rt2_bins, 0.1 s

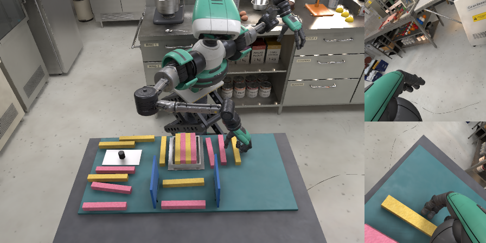R 503 -276 43, -20 -23 -95, 65 70 -30, 55, tips 15 12 125, 24 82 125, 7 82 125, -10 40 64, -21 39 57. L 338 312 249, 0 0 -100, -100 0 0, 96, tips 15 12 123, 21 -106 124, 4 -106 125, -13 -107 122, -28 -104 102. Base. Camera 1005 -956 933, -58 47 -66, 66 75 -5

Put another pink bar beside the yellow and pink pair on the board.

0 122 122 128 128 128 128 106 128 127 128 128 128 128 128 128 128 128 128 129 128 128 129 128 128 128 128 128 128 0 128 128 128 128 128 128 128 128 128 128 128 128 128 128 128 128 128 128
